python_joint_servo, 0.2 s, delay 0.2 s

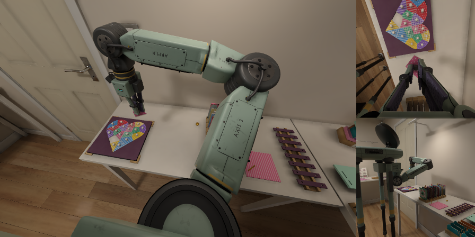R joints 26 113 -71 111 -61 98 11, 557 240 200, 0 -1 -100, 99 -17 0, 10. Torso joints 611. Base. Head 10 48. Camera 234 14 539, 66 12 -74, 17 -98 0
arm.servo_j([0.456, 1.976, -1.242, 1.946, -1.067, 1.708, 0.193])
arm.gripper.move(0.010)
torso.move(0.611)
base.move(0.000, 0.000, 0.000)
head.move(0.175, 0.836)

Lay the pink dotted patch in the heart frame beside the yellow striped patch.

arm.servo_j([0.135, 1.901, -1.390, 1.886, -1.203, 1.631, 0.374])
arm.gripper.move(0.006)
